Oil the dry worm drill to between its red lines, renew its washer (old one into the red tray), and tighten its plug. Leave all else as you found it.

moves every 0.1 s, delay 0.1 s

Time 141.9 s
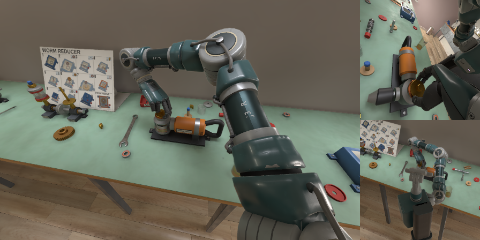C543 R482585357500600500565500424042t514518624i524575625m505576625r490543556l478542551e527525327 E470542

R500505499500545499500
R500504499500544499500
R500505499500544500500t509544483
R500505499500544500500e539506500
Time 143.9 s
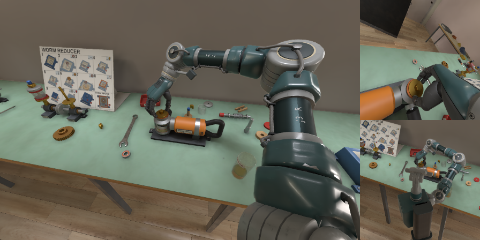C543 R482585356500600501417501445042t513518624i522576625m506575626r490542558l479541553e564529323 E470542

Rt507510499i500493499m501495498
Rl501500501
Rt506507499i500495499m501496498r500500501
hold
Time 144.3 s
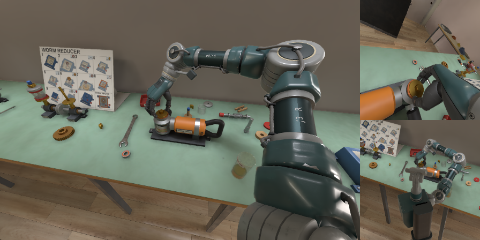C543 R482585356500600501416500445043t513518624i523576626m506575626r490541561l478540555e565529323 E470542

hold
Rm500496499r500500501l500499501
Rt504505500i500496500m500497500l500500501
R503499495t501502500i500499500m500499500l500501500
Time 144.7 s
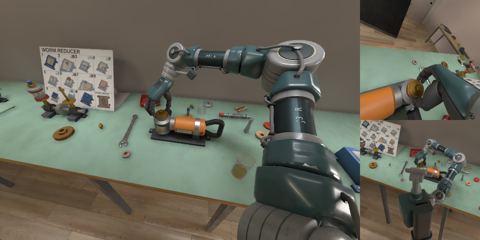C543 R482585356500600501416500445043t513517624i523576625m506576625r490541562l479540556e565529323 E470542

R504497494t500499500i500501500m500501500r500500499l500501499
R503497495t500498500i500502500m500501500r500500499
Rt500497500i500503500m500502500
R499498499t500497500i500503500m500502500
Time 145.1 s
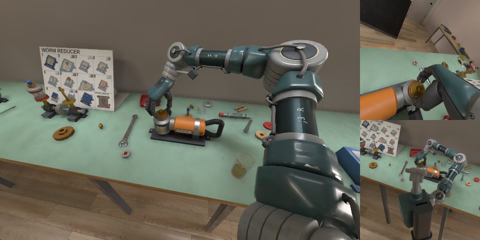C543 R483584355500600500416500445045t513517624i523577625m506577625r490541562l478541556e565529323 E470542

R499497499t500494500i500506500m500507500r500500501l501499501
R499493498t501490500i500510500m500512500r500500502l500500502
R499487498m500510500r500499503
R499479497m500505500r500499503l500500502
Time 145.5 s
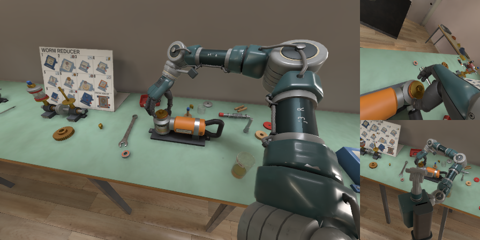C543 R483583355500600500417500445058t513511624i523584626m506584626r490541562l479540556e565528323 E470542

R499472495r500500502
R498467488t501499501r500500501
R497465480r500500501l500499501
R496466475
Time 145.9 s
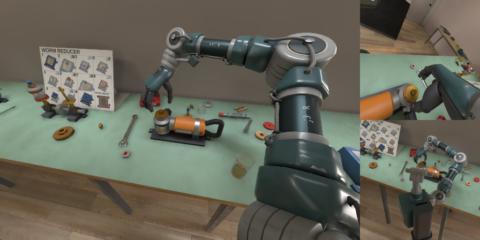C543 R482572353500600500416500445069t514505624i523589626m506589625r490541565l478540558e565525321 E470542

R496470476
R497478482l501500501
R497487488
R498494494
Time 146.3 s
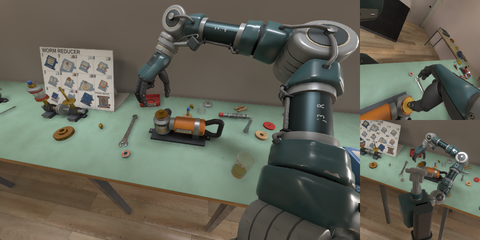C543 R481560345500600500417500445069t515505625i523589626m506589625r490540566l478539559e567520319 E470542

hold
hold
hold
hold
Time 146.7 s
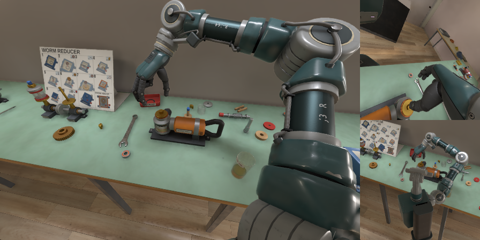C543 R481558343500600500417500445069t515505625i523589626m506589625r490540566l479539560e567519318 E470542

hold
hold
hold
hold
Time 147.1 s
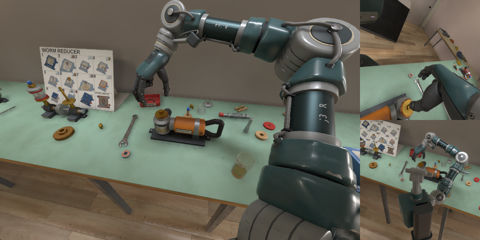C543 R481558343500600500417500445069t515505625i523589626m506589625r490540566l479539560e567519318 E470542

hold
hold
hold
hold
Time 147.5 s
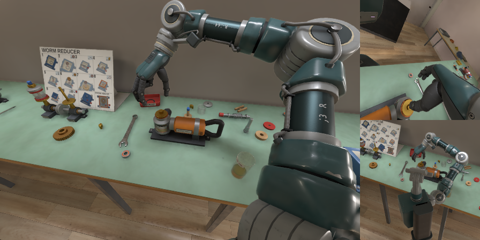C543 R481558343500600500417500445069t515505625i523589626m506589625r490540566l479539560e567519318 E470542

hold
hold
hold
hold
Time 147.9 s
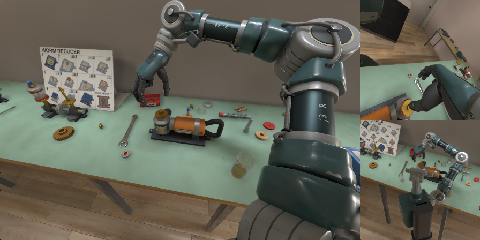C543 R481558343500600500417500445069t515505625i523589626m506589625r490540566l479539560e567519318 E470542

done
